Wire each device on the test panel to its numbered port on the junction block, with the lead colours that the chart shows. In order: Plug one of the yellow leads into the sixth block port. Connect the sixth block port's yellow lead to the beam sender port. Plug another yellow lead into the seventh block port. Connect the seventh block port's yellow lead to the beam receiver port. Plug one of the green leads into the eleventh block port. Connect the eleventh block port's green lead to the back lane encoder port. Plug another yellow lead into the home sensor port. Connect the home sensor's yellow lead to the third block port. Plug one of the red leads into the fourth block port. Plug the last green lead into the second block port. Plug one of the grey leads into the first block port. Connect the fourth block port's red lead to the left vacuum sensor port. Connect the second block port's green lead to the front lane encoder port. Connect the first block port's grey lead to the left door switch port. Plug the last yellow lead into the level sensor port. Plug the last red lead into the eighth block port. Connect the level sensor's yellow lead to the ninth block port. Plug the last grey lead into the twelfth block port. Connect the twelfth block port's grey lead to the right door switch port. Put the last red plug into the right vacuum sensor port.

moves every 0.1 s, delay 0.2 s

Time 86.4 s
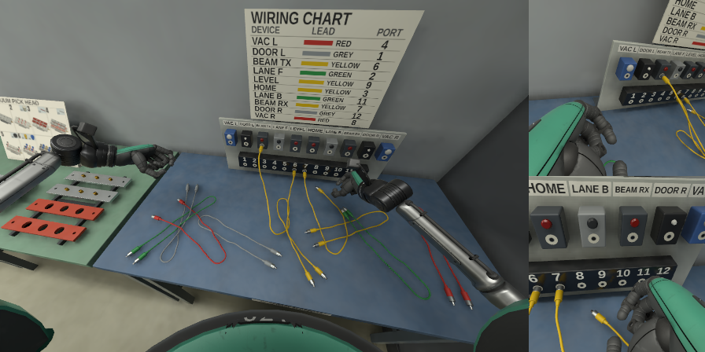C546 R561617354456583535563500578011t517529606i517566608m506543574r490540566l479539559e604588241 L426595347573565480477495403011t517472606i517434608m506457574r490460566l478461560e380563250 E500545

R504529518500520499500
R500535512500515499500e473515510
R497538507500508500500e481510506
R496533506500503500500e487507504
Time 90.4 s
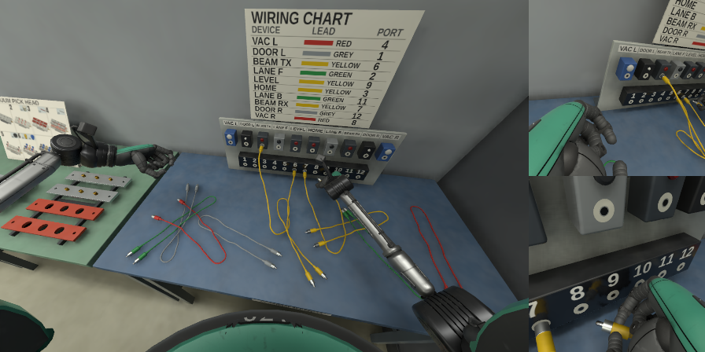C546 R557636373468583546582500557001t517534606i519556608m507544565r490540558l479540553e582598256 L426595347573565480477495403011t517472606i517434608m506457574r490460566l478461560e380563250 E500545

Rm500501499r500501499l500501499
R501500500
hold
Rm500501499r499501499
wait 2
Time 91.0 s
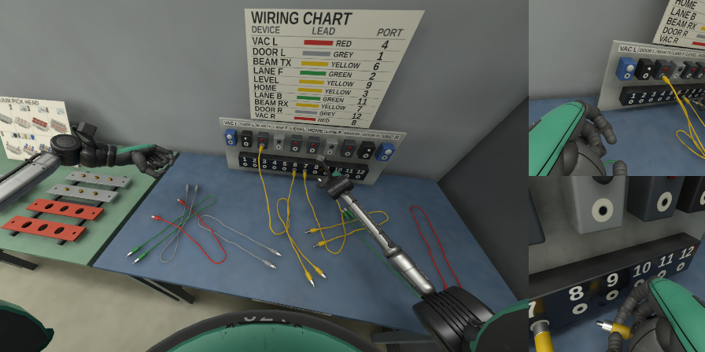C546 R558636373468583546582500557002t517534606i519556608m507545563r490542556l478542551e582598256 L426595347573565480477495403011t517472606i517434608m506457574r490460566l478461560e380563250 E500545

R505485495497509504500
R510471491494518508500
R511463489493522510500
R511464489494523510500
R511464489495523510500
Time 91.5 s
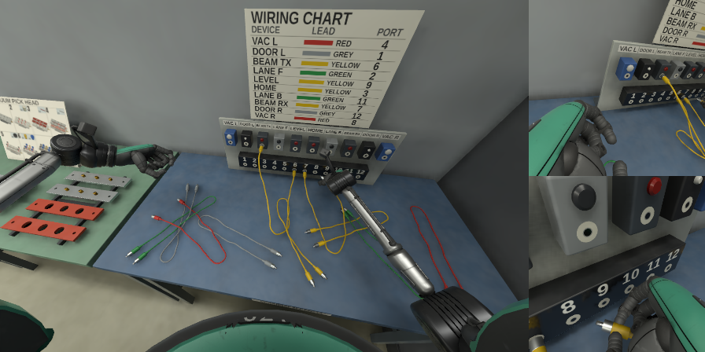C546 R560629371469583547590509543002t517534606i519556608m507545562r490542556l478542551e580598257 L426595347573565480477495403011t517472606i517434608m506457574r490460566l478461560e380563250 E500545

R512464489495523511500e490498514
R512464489496523512500e491496515
R512465490497523511500
R510470491498520510500
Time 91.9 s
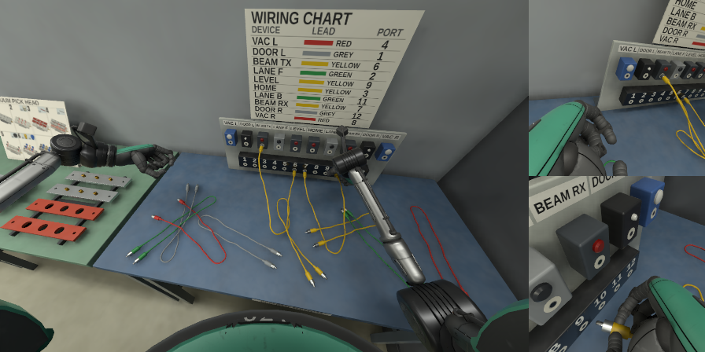C546 R566614366472582551596526511002t517534606i519556608m507545562r490542556l478542551e575598262 L426595347573565480477495403011t517472606i517434608m506457574r490460566l478461560e380563250 E500545

R509479494499517509500
R507494499500513506500
R505506503500508504500
R503508504
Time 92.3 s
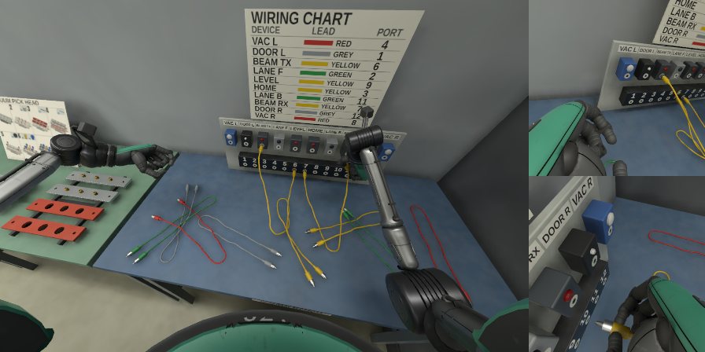C546 R570604364475579557591539485002t517534606i519556608m507545562r490542556l478542551e571597266 L426595347573565480477495403011t517472606i517434608m506457574r490460566l478461560e380563250 E500545

hold
hold
hold
hold
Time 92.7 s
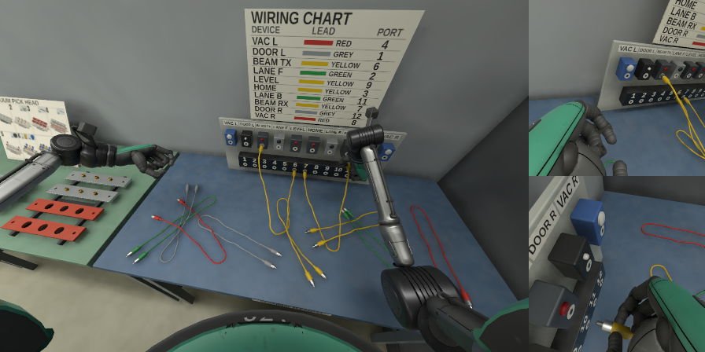C546 R571606365476578558589541481002t517534606i519556608m507545562r490542556l478542551e570597267 L426595347573565480477495403011t517472606i517434608m506457574r490460566l478461560e380563250 E500545

R502498505499502500500
R504497511498503501500
R504497513
R504498512499502501500
R503499509
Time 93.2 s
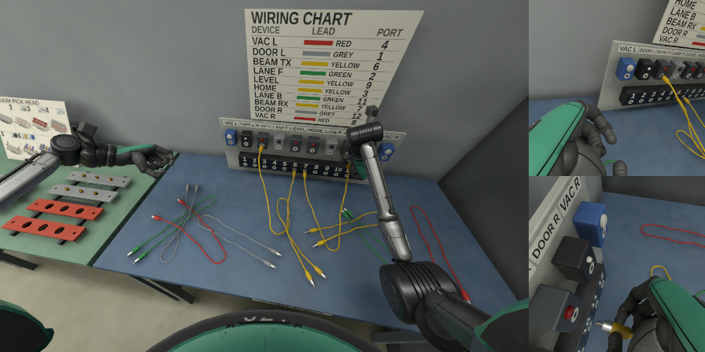C546 R573605368477579557588542478002t517534606i519556608m507545562r490542556l478542551e570594271 L426595347573565480477495403011t517472606i517434608m506457574r490460566l478461560e380563250 E500545

R502499506
R501499505
R501499506
R501500506
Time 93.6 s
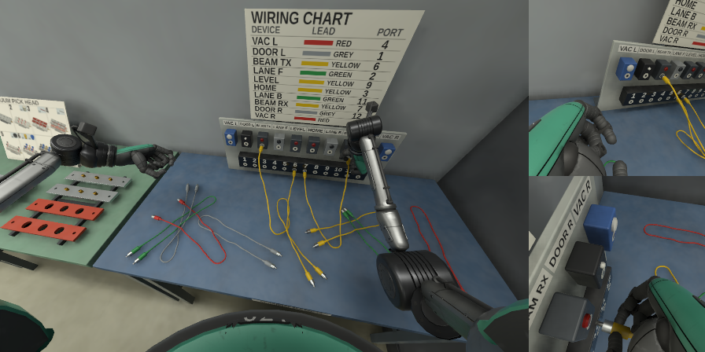C546 R574605371477579557588542476002t517534606i519556608m507545562r490542556l478542551e569593273 L426595347573565480477495403011t517472606i517434608m506457574r490460566l478461560e380563250 E500545

R501500504
hold
R501500501
hold
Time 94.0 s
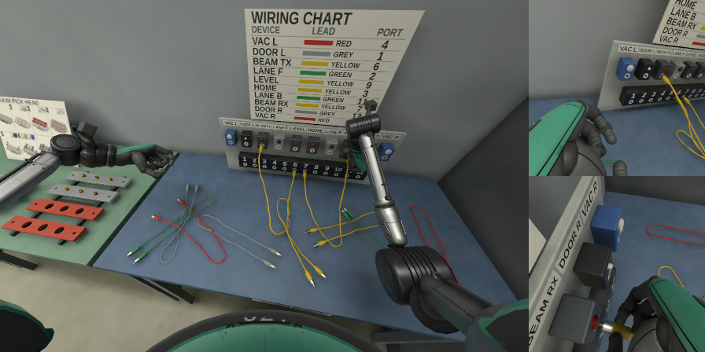C546 R574605373477579557588542476002t517534606i519556608m507545562r490542556l478542551e569592275 L426595347573565480477495403011t517472606i517434608m506457574r490460566l478461560e380563250 E500545

hold
R502498503
R502497505
R503496507
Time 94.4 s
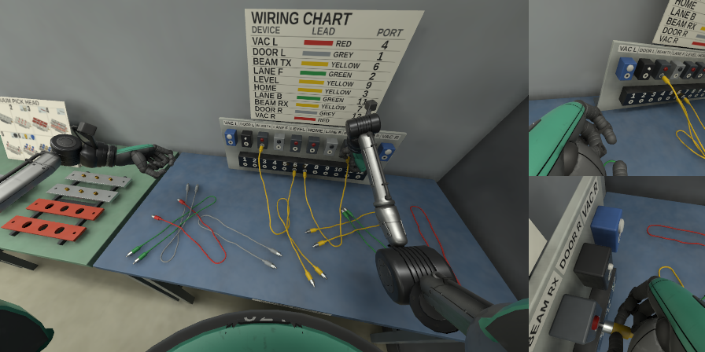C546 R574605373477579557588542476002t517534606i519556608m507545562r490542556l478542551e569592275 L426595347573565480477495403011t517472606i517434608m506457574r490460566l478461560e380563250 E500545

R502497509
R502497510
R501497511
R501498509
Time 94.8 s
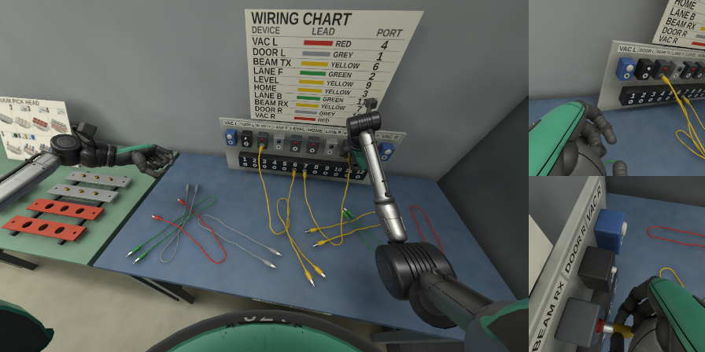C546 R575604375477579556588542476002t515534606i519556608m507545562r490542556l478542551e569590277 L426594348573565480477495403011t517472606i517434608m506457574r490460566l478461560e380563251 E500545

R501498507
R501499503
R501500499
R500500499
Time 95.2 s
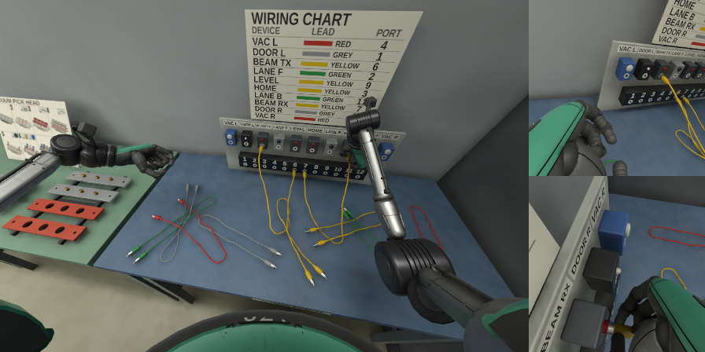C546 R575604376477579556588542476001t514535606i518557608m507545562r490542556l478542551e569590278 L426594348573565480477495403011t517472606i517434608m506457574r490460566l478461560e380563251 E500545

Rt505517490r500501500
R500499500
hold
Rt504513494i503486492
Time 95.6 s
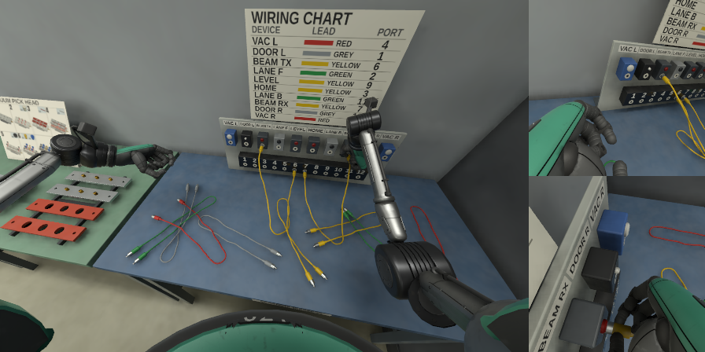C546 R575604375477579557588542476002t516534606i519556608m507545562r490543556l478542551e569591276 L426595347573565480477495403011t517472606i517434608m506457574r490460566l478461560e380563250 E500545

Rt501505498i501495498
Rt500499500i500501500
hold
Rt500498500i500501499
Rt500497499i500501499
Rt500494499i499507499m500499502r500499501l500499501
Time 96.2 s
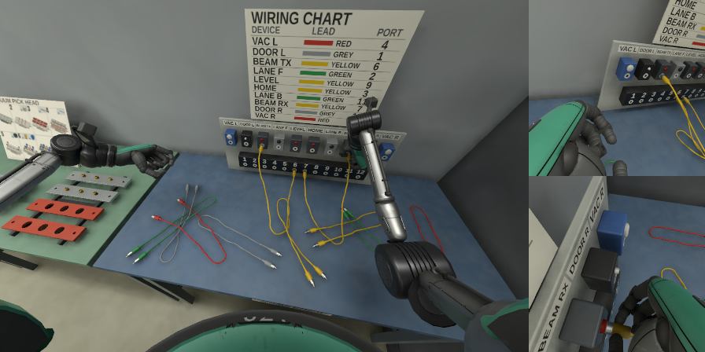C546 R575604375477579557588542476005t516532607i518559608m507545562r490543556l478542551e569591276 L426595347573565480477495403011t517472606i517434608m506457574r490460566l478461560e380563250 E500545

Rt501494501i499508500m500499505r500500503l500500503
Rt501498500i499506500m500500506r500499504l500499504
Rt501501500i500501500m500500506r500499503l501497504
Rm500500506r500497504l501498505
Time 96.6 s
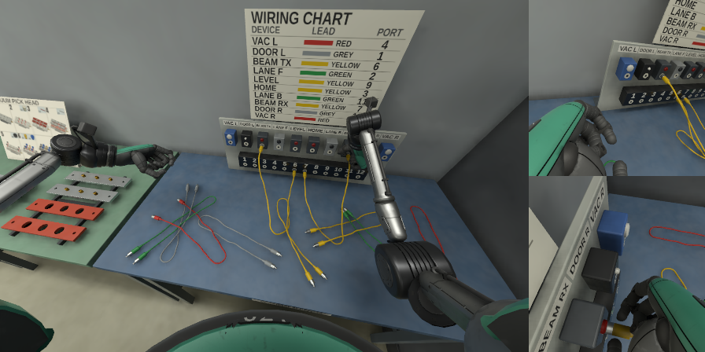C546 R575604375477579557588542476014t516526607i517566608m507544567r490542559l478541554e569591276 L426595347573565480477495403011t517472606i517434608m506457574r490460566l478461560e380563250 E500545

Rm500499505r500498504
R501499500
R502496499r500500502l500500502
R504491496m499500502r500500502
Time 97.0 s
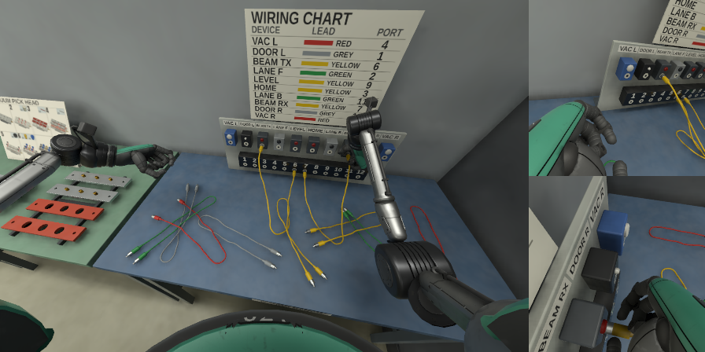C546 R575604375477579557588542476012t517528606i518566608m507543573r490540564l478539558e569591276 L426595347573565480477495403011t517472606i517434608m506457574r490460566l478461560e380563250 E500545

R506483488m499500501e509500497
R508477479
R508472469500498499500
R508472462501495497500
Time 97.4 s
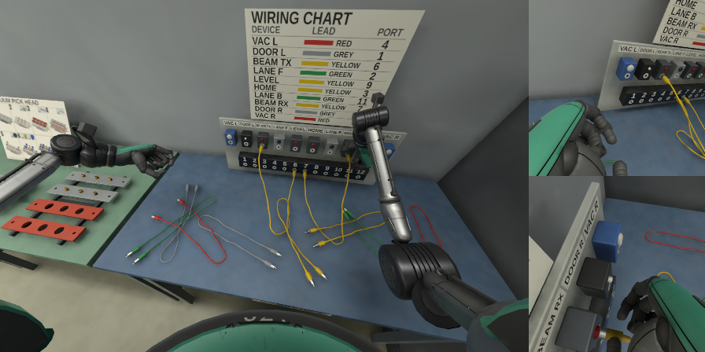C546 R577598370477579557588542476012t517528606i518566608m506543575r490540566l478539560e572591275 L426595347573565479477495403011t517472606i517434608m506457574r490460566l478461560e380563250 E500545

R510483454505489493500
R512497449509482489500
R513509446511479488500e531520419
R512516448512479488500
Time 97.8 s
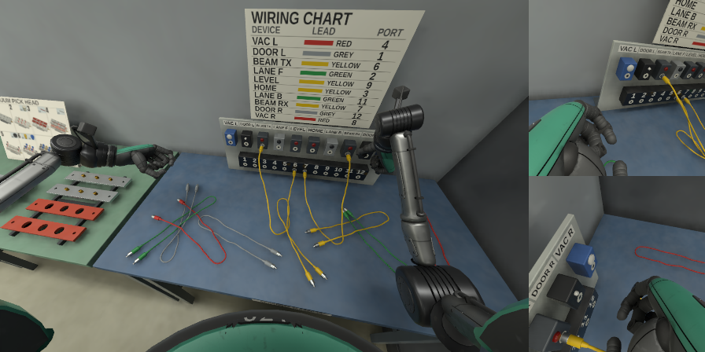C546 R581591352477577559594534493012t517528606i518566608m506543575r490540566l478539560e580597259 L426595347573565479477495403011t517472606i517434608m506457574r490460566l478461560e380563250 E500545

R509526455512480489500
R505537462513481490500
R502549470514482492500
R500557476513484493500e493478424
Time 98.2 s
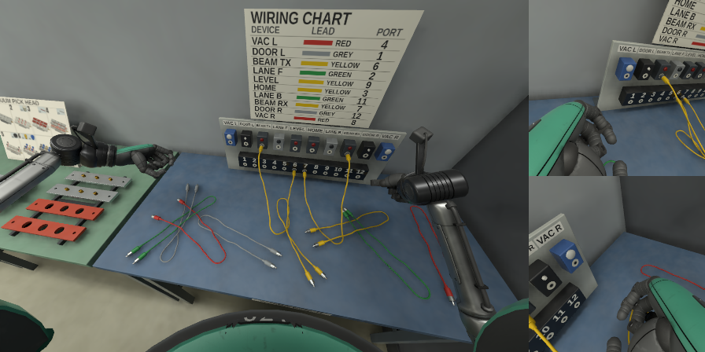C546 R584600334470570565595517525012t517528606i518566608m506543575r490540566l478539560e587599220 L426594347573565480477495403011t517472606i517434608m506457574r490460566l478461560e380563250 E500545

R499555483510486493500e496480452
R500548491505488493500
R501533505495492492500
R502519516487495490500
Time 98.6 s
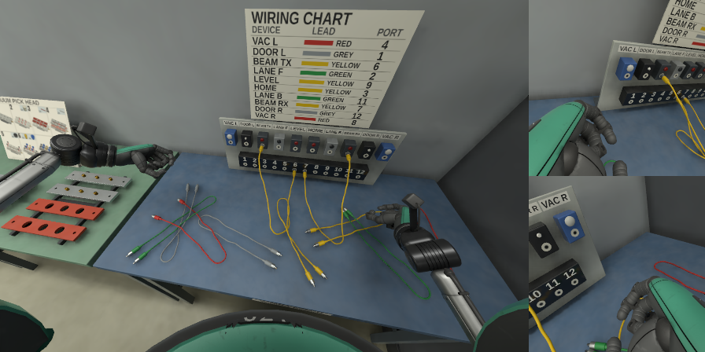C546 R584621327463565567589502546012t517528606i518566608m506543575r490540566l478539560e586592198 L426594347573565480477495403011t517472606i517434608m506457574r490460566l478461560e380563250 E500545

R502511522485498490500
R501513520486500492500t500497500i499503500
R499521515490500495500t500491501i499509500
R498526509495500497500t499488503i498513502e498506517
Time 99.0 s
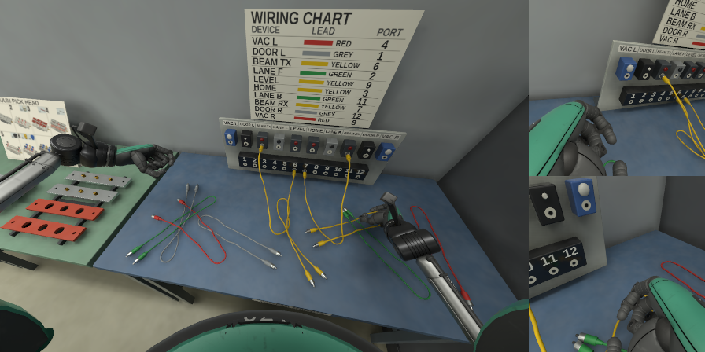C546 R584629333470580552587500550013t517527606i517566608m506543575r490540566l478539560e592595211 L426595347573565480477495403011t517472606i517434608m506457574r490460566l478461560e380563250 E500545

R498519504t497486509i498516510
R500507501t498486513i499514514
Rt499491510
R500500500t499496505
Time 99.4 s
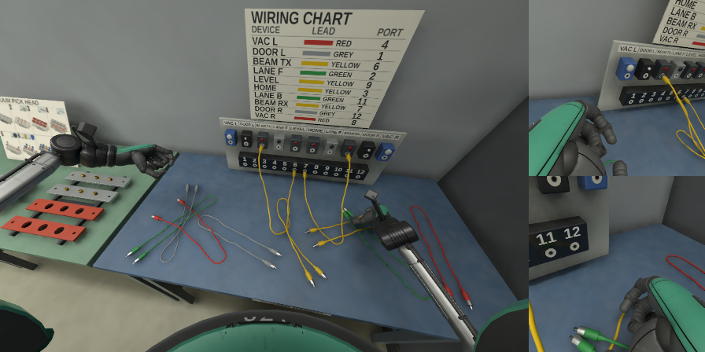C546 R584637336472583548586500550039t515511616i515586618m506543575r490540566l478539560e591596216 L426595347573565480477495403011t517472606i517434608m506457574r490460566l478461560e380563250 E500545

Ri500500501
Rt500500501
R505502504t501499500
R513507512t500498500
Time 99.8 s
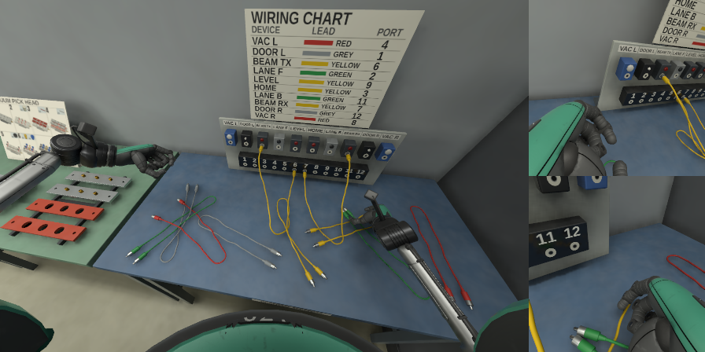C546 R584637336472583549587500550044t514507621i515588622m506543575r490540566l478539560e591596216 L426595347573565480477495403011t517472606i517434608m506457574r490460566l478461560e380563250 E500545

R517512516
R515514514t500499500
R508515508t500500501
R500513503500501500500
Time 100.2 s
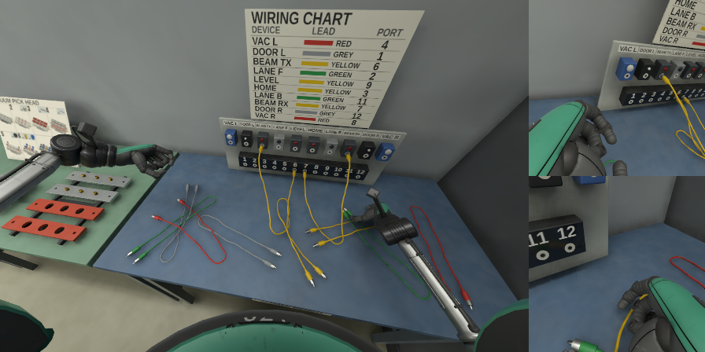C546 R589641341472583548586500550046t514505621i515588623m506543575r490540566l478539560e592597221 L426595347573565480477495403011t517472606i517434608m506457574r490460566l478461560e380563250 E500545

R492509502t499500500
R486504502
R483503502t501499500
R481503503t500498500
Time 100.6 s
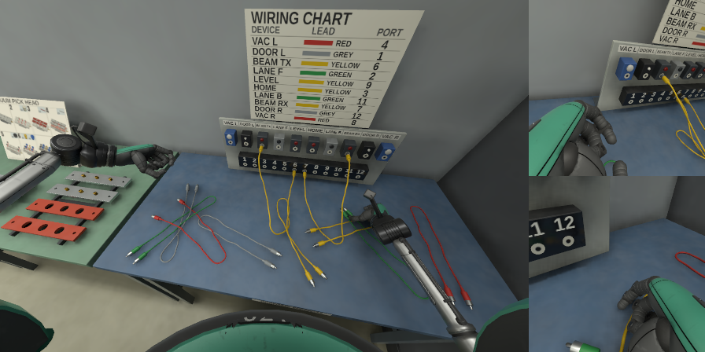C546 R587645343472583549587500550045t515507622i515588623m506543575r490540566l478539560e589599223 L426594347573565480477495403011t517472606i517434608m506457574r490460566l478461560e380563250 E500545

R483503503t499502495i500494491e493504504
R487502502t499510486i501489485e496503503
R493501501t500512486i501489487
Rt501510491i501490494
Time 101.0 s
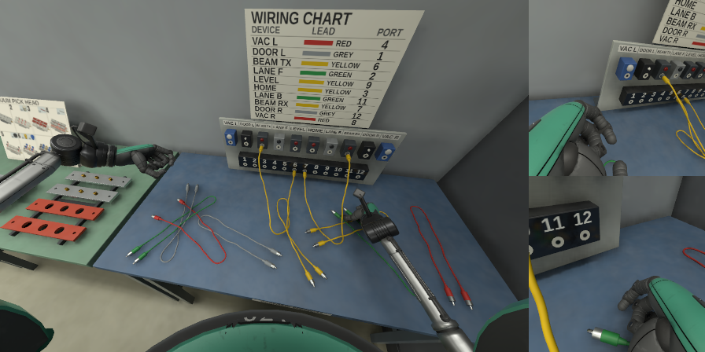C546 R581645344472583549587500549036t516511616i516580614m506543575r490540566l478539560e586600224 L426595347573565480477495403011t517472606i517434608m506457574r490460566l478461560e380563250 E500545

Rt501508497i501490499
Rt501510499i501495500
Ri501495500
R501501499t500502499i501494498m501500498r500501499l501500499
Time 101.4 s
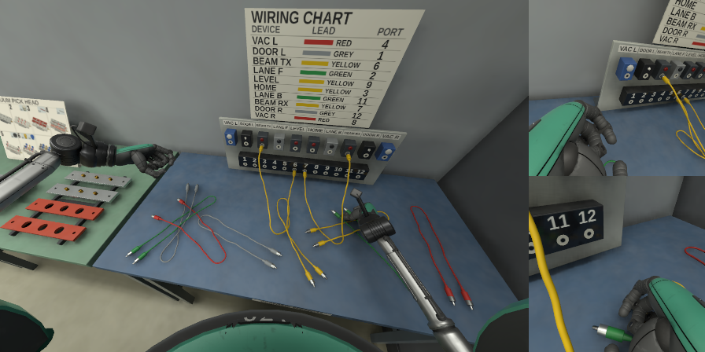C546 R580645344472583549587500549017t517524607i517569608m506543575r490540566l478539560e586601224 L426594347573565480477495403011t517472606i517434608m506457574r490460566l478461560e380563250 E500545

Rt499494500i500498500m501500500r500501501l501500500
Rt500499500i500499500r500500501
Ri500498500
Rt501510497i501491496m500500497r500500497l500500498
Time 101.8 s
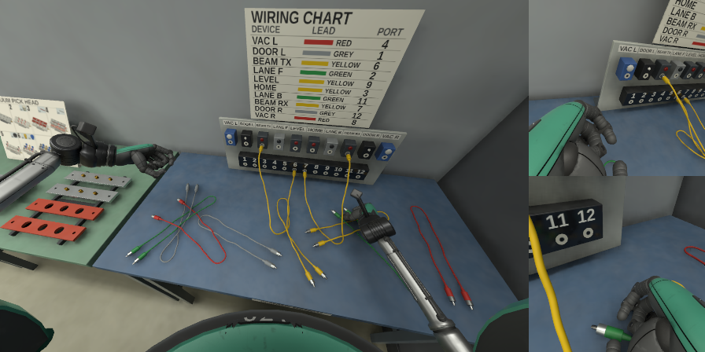C546 R581646344472583549587500549015t517524606i518566607m507543574r490540566l479539560e586600223 L426594347573565480477495403011t517472606i517434608m506457574r490460566l478461560e380562250 E500545

Rt501502500i500501500m499500500r500501500l500500499
R500501501t500500501r500500501
R500504502m500500502l500500501
R498506503
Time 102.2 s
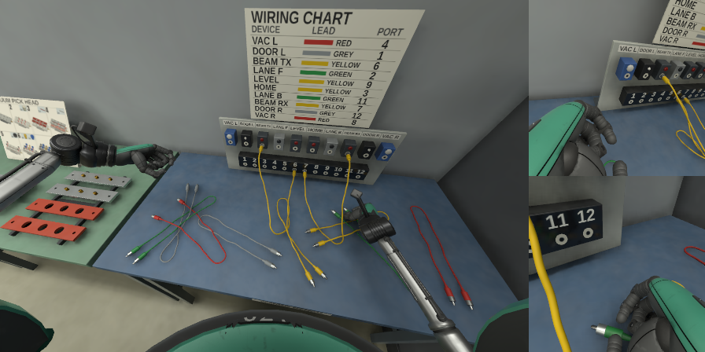C546 R581646344472583549587500549010t518529606i518564607m506543574r490540566l479539559e586600224 L426594347573565480477495403011t517472606i517434608m506457574r490460566l478461560e380563250 E500545

R497507503
R498508504
R498507503
hold
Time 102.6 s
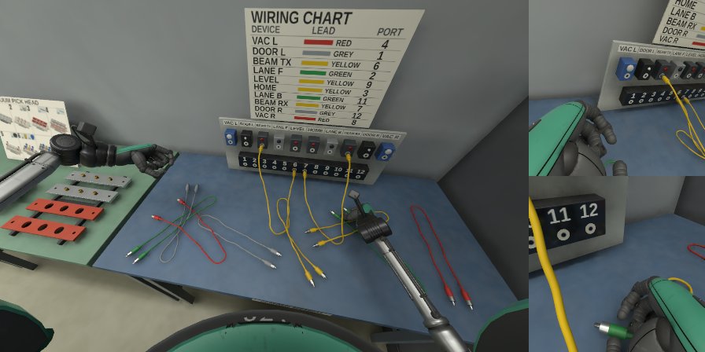C546 R580648346473583549587499549011t517528607i518566607m506543574r490540566l479539560e584601225 L426594347573565480477495403011t517472606i517434608m506457574r490460566l478461560e380563250 E500545

Rt500505500i500496501
hold
Rt500502500i500495500
Rt500498500i501494500
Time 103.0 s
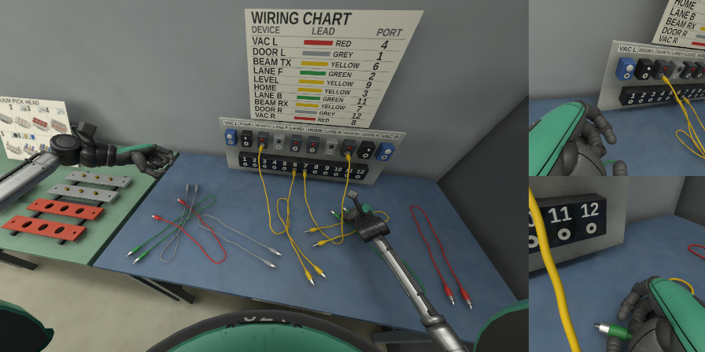C546 R580648346473583549587499549007t518531607i518563608m506543574r490540566l478539560e584601226 L426594347573565480477495403011t517472606i517434608m506457574r490460566l478461560e380563251 E500545

hold
Ri501495500
Ri501494500
hold
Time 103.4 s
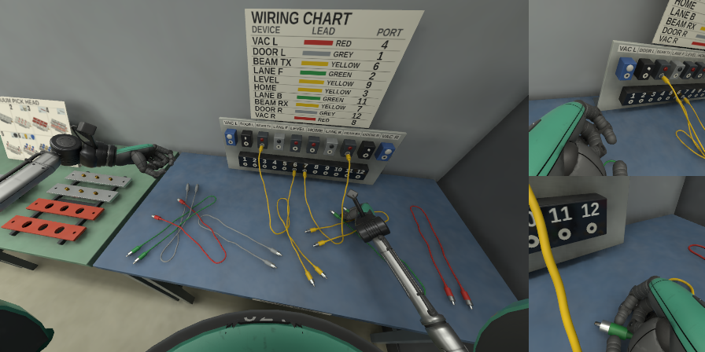C546 R580648346473583549587499549006t518530607i519557608m506543574r490540566l478539560e584601226 L426594347573565480477495403011t517472606i517434608m506457574r490460566l478461560e380563251 E500545

Rt501508497i501494496m500500499r500500499l500500499
Rt501516493i502488491m500500497r500500497l501500497
Rt502521489i503483487
Rm500500497r500500497l501501497
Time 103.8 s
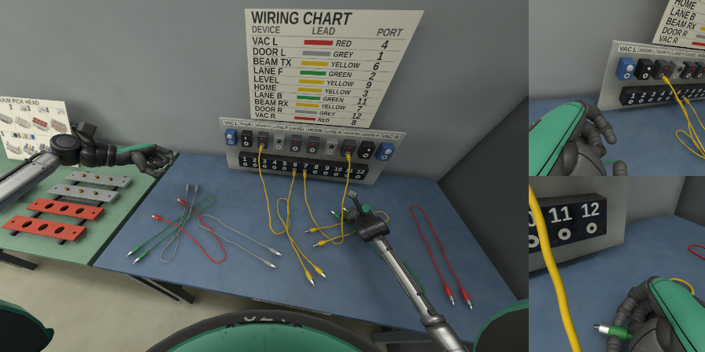C546 R580648346473583549587499549002t518532607i519555608m506543573r490540565l479539558e584601226 L426594347573565480477495403011t517472606i517434608m506457574r490460566l478461560e380563251 E500545

R498503500t502519489m500500497r500500497
R499500500i504481487m500500497l500500498
R499493500t502519489m500500497r500500497l500500498
R499484500
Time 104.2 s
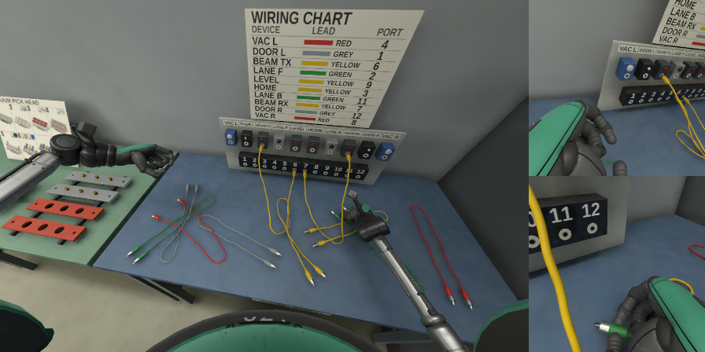C546 R580648346473583549587499550001t518533607i519555609m507543569r490540562l479540555e584601226 L426594347573565480477495403011t517472606i517434608m506457574r490460566l478461560e380563250 E500545

R500476500t502518490i504482488m500500497r500501497l500501498
R500471500t501513493i503486492m500500497l500501498
R500476500t500509495i502489494m500500497r500501497l500501498e509496502
R500488500m500501497l500501498e507497502
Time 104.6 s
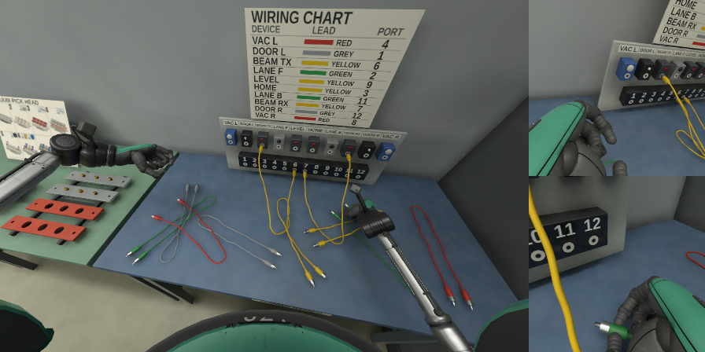C546 R580639346473583549587500549001t518533607i518555609m507544566r490541558l478541553e585601225 L426594347573565480477495403011t517472606i517434608m506457574r490460566l478461560e380562250 E500545

R500497501t501509495r500501498e503498501
Rm500501499e500499500
hold
R500500499r499501500
